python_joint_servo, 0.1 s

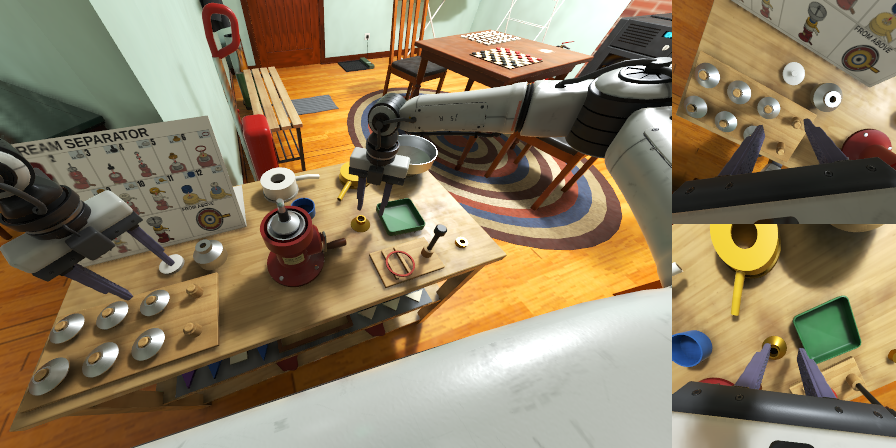R joints 95 38 -110 84 -84 74 -101, 528 -227 58, 0 0 -100, -56 -83 0, 50. L joints 109 59 -115 111 -83 79 -90, 425 285 118, 0 -1 -100, 65 -76 0, 73. Torso joints 268. Base. Head -15 52. Camera 143 -20 520, 60 -16 -78, -26 -96 0
right.servo_j([1.656, 0.656, -1.914, 1.460, -1.470, 1.287, -1.766])
right.gripper.move(0.050)
left.servo_j([1.903, 1.031, -1.999, 1.940, -1.456, 1.376, -1.567])
left.gripper.move(0.073)
torso.move(0.268)
base.move(0.000, 0.000, 0.000)
head.move(-0.267, 0.901)

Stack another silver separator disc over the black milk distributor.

right.servo_j([1.656, 0.655, -1.915, 1.459, -1.470, 1.287, -1.766])
left.servo_j([1.820, 1.094, -2.037, 1.924, -1.545, 1.301, -1.626])
